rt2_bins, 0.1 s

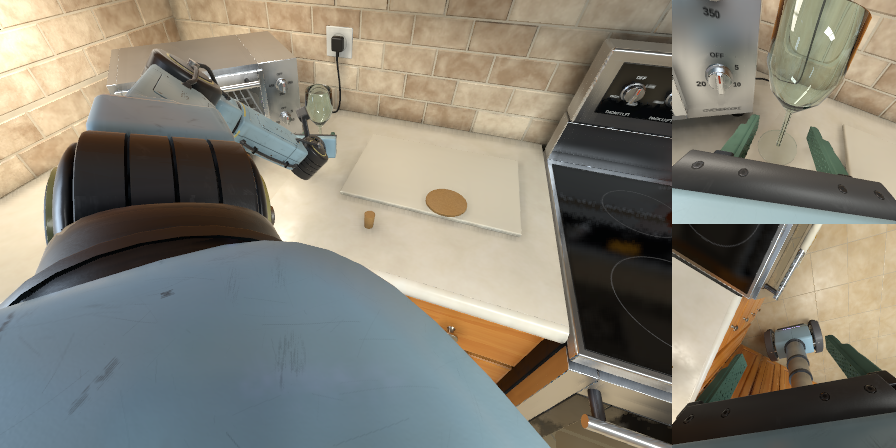R 422 4 253, 0 0 -100, 0 -100 0, 110. L 333 807 60, 46 84 -28, 88 -48 1, 67. Camera 54 74 510, 29 64 -71, 91 -41 0

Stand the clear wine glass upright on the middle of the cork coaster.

0 128 128 128 128 128 128 0 130 132 126 126 129 128 162
